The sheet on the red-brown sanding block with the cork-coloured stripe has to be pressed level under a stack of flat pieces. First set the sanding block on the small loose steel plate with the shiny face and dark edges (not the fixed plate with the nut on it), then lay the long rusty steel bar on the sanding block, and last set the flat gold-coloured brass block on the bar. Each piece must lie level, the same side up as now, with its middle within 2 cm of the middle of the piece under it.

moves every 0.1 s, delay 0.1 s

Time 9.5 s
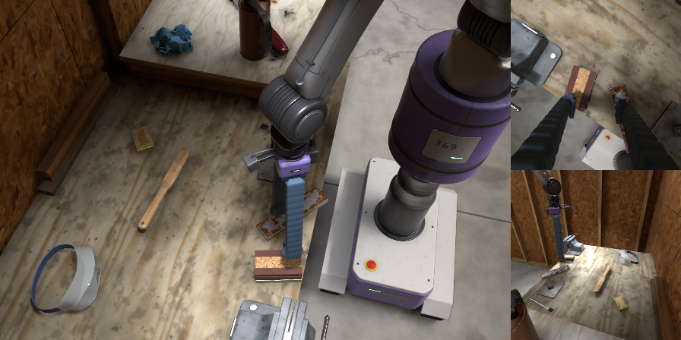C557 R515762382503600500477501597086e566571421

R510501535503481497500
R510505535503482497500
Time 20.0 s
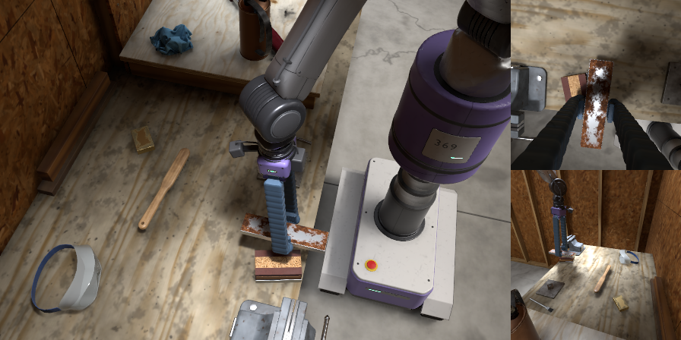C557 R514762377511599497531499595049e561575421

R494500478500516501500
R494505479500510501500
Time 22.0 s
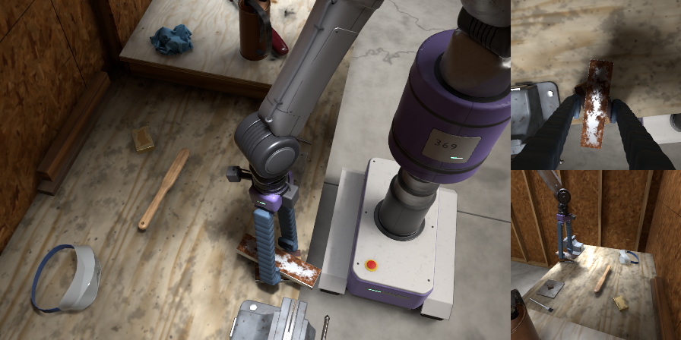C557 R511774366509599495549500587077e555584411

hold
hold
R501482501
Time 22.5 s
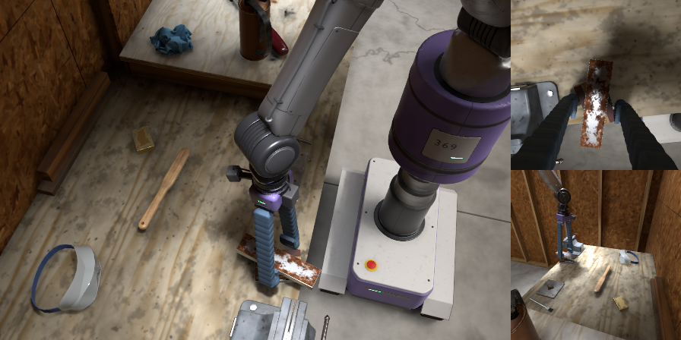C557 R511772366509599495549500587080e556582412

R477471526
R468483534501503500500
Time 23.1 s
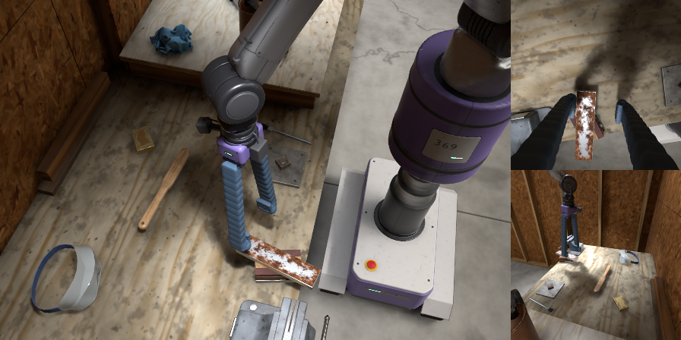C557 R495759384508599494556500583086e553577427

R463499539502509502500
R464499539502509502500
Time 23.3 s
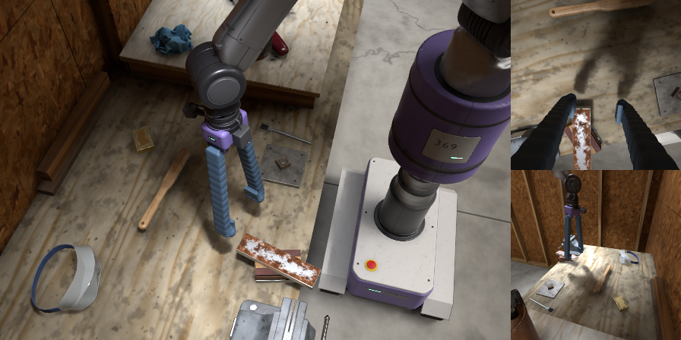C557 R487759392507600494562500579086e549579432

R464498539502509502500
R464499539503509502500
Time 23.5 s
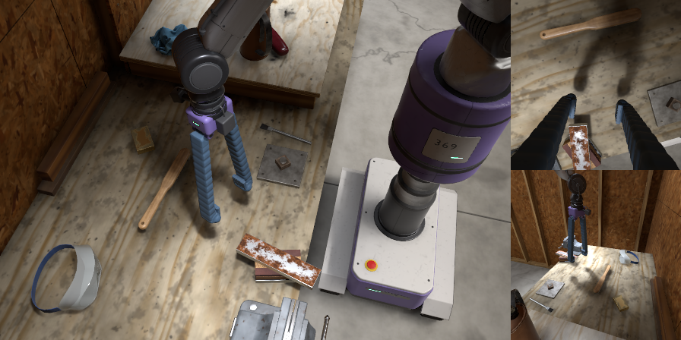C557 R479759401507600494567500574086e545580436

R463499539503509502500
R464499538502509503500
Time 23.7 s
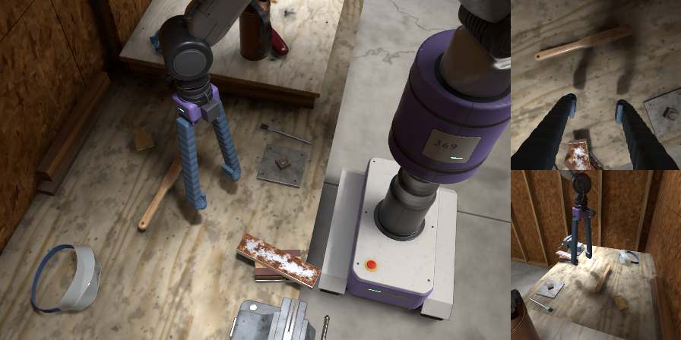C557 R471759409506600495572500570086e542582441

R464498539502509503500
R464499540502509502500
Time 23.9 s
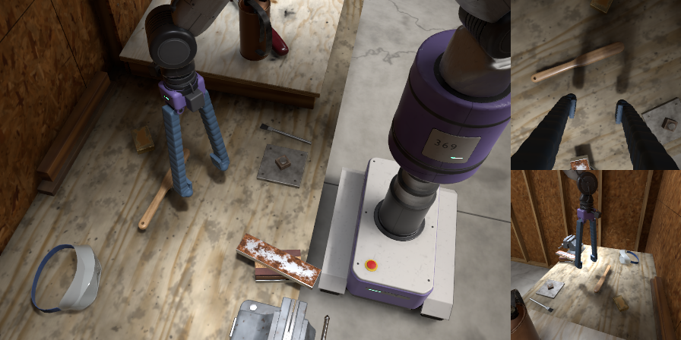C557 R463759417505600495576500564086e538584445

R463500539502509502500
R463499538502509502500
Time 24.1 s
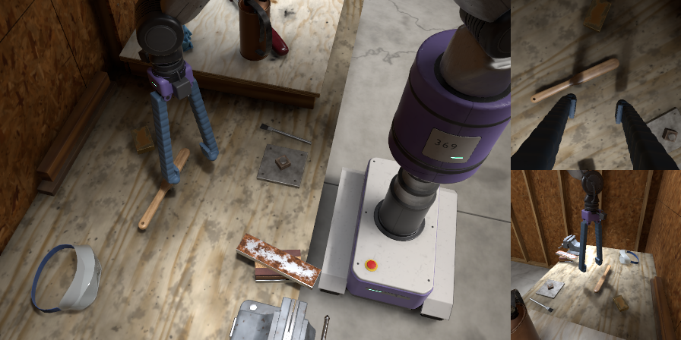C557 R456759426504600496581500559086e534587449

R464498539503509502500
R463499539503509502500
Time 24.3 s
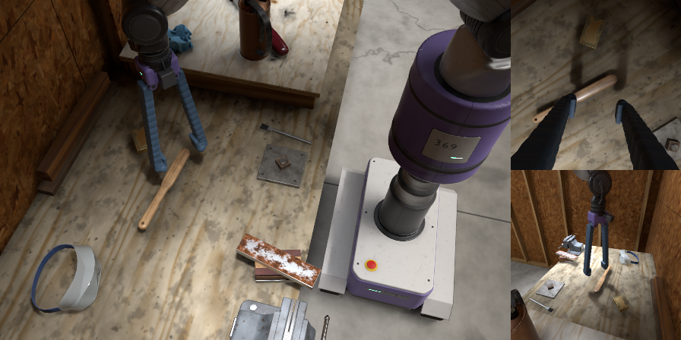C557 R448759434503600496584499553086e530590453

R464500539502509502500
R464501539502509502500
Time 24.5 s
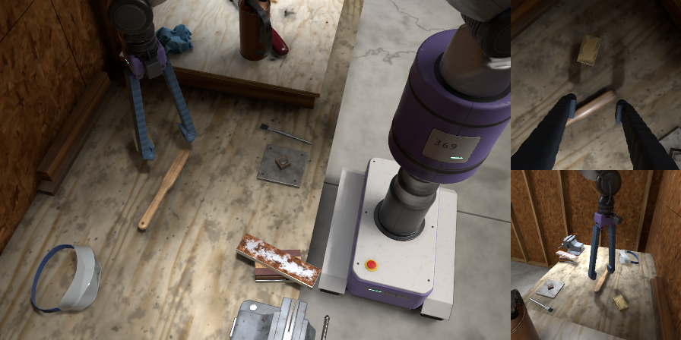C557 R440759443503600498588499548086e526594457

R464504539502508502500
R466512536502506502500
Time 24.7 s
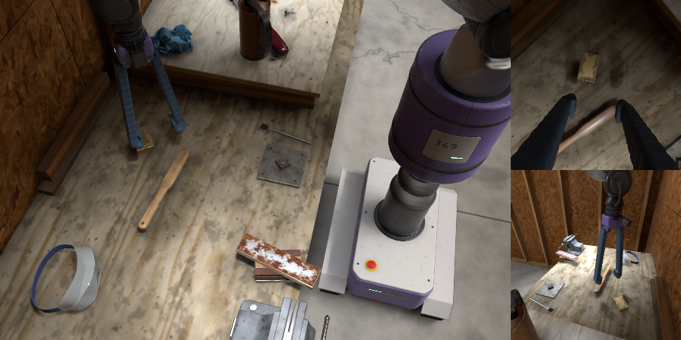C557 R432759451502600498591499542086e522599462

R469519533502504502500
R478526524
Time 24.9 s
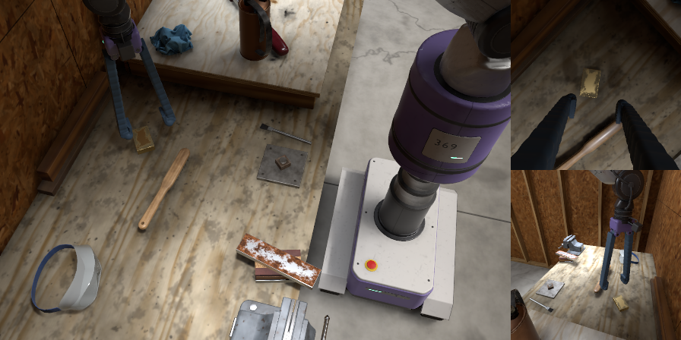C557 R425761459502600499593499537086e517605466

R488528513501501502500
R495517505
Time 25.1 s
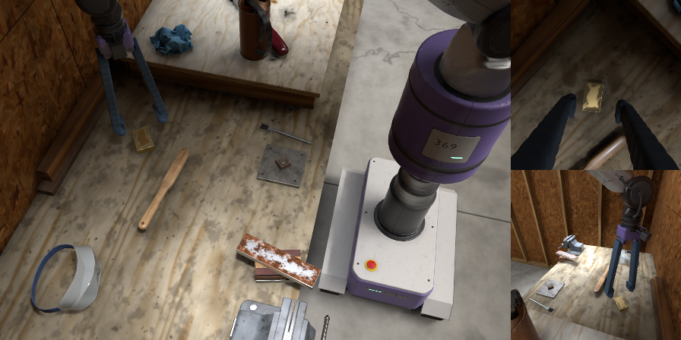C557 R419767465502600499593498535086e513612468

hold
hold
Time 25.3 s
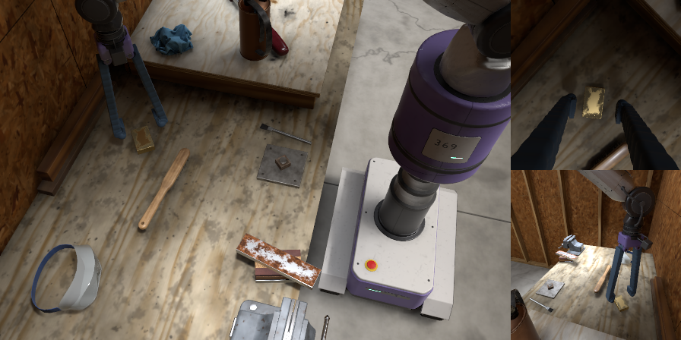C557 R418772466501600500594499535086e511614469

hold
R499512499
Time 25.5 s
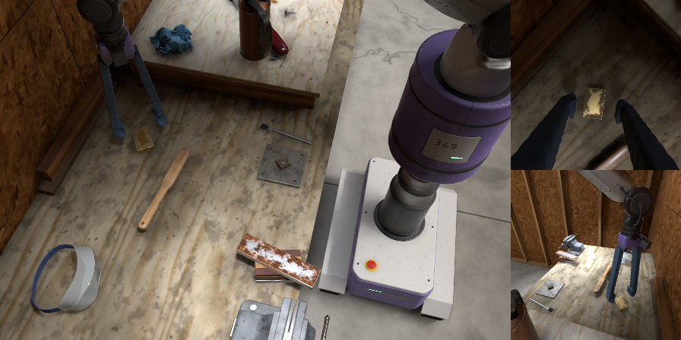C557 R418772466500600500594500535086e512614469

R498525497
R498530497
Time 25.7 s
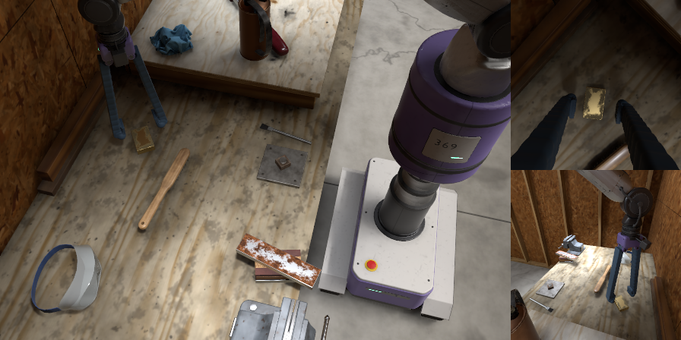C557 R418773466500600500594500535086e511614469

R499524498
R500516500
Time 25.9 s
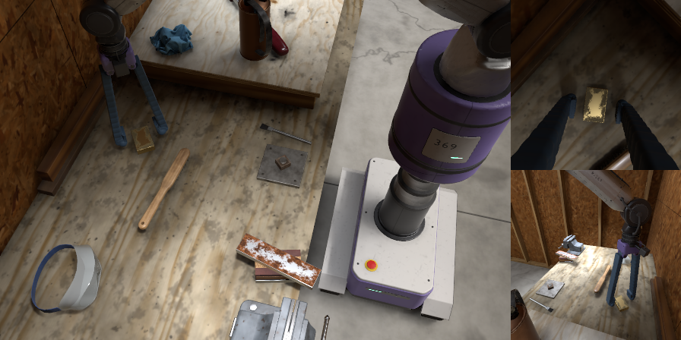C557 R417781465501600500594499535086e509619468

R500512500
hold
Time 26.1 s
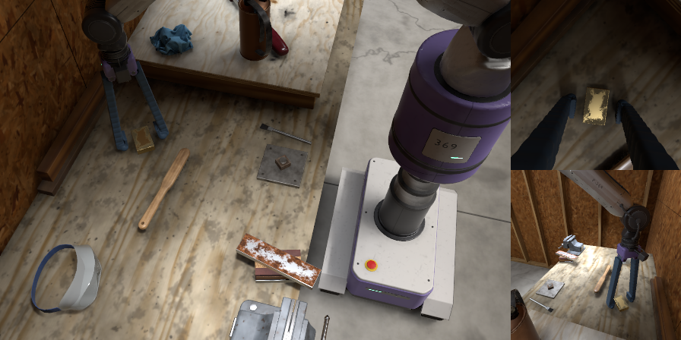C557 R417785465501600500594499535086e508621468

R500500500
hold
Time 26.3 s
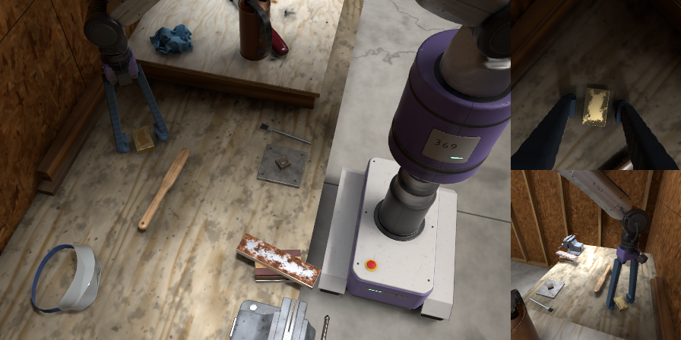C557 R417786465500600500594500535086e507622468

R500499500500500500460
R500499500500500500490
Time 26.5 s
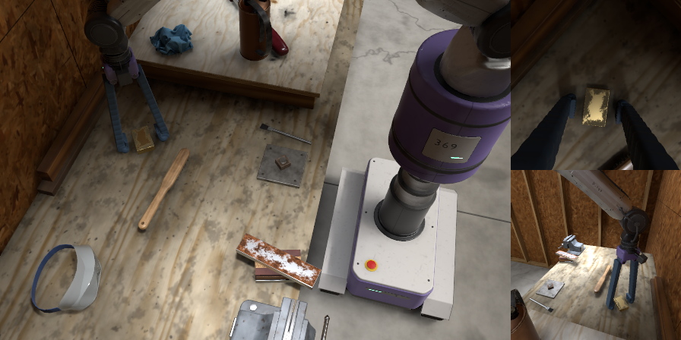C557 R417786465500600500594500535086e507622468

R500500500500500500490
R500501501500500500465
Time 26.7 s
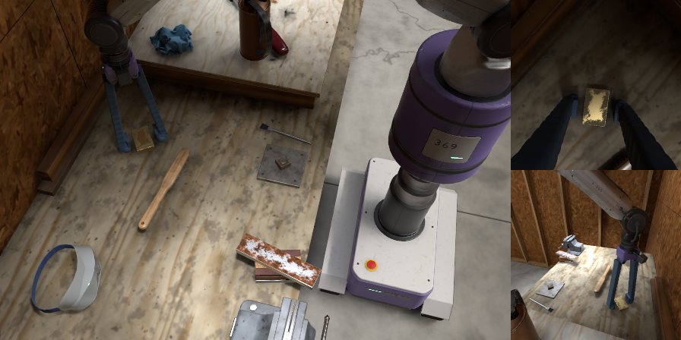C557 R417786465500600500594500535070e507621468

hold
hold
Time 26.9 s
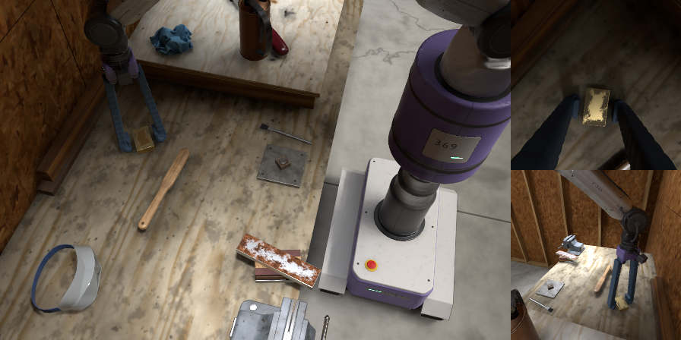C557 R417786465500600500594500535060e507622468

hold
hold
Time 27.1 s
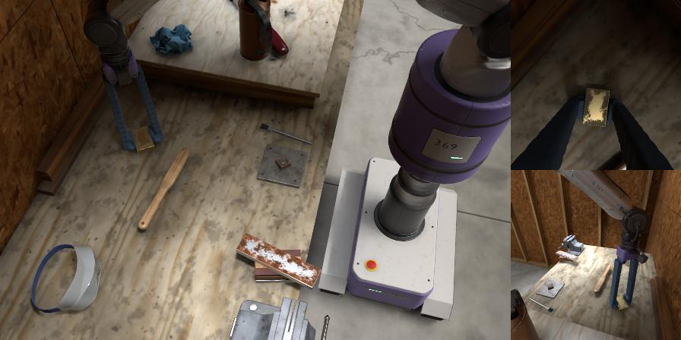C557 R417786465500600500594500535049e507622468

R501490500
R501478500
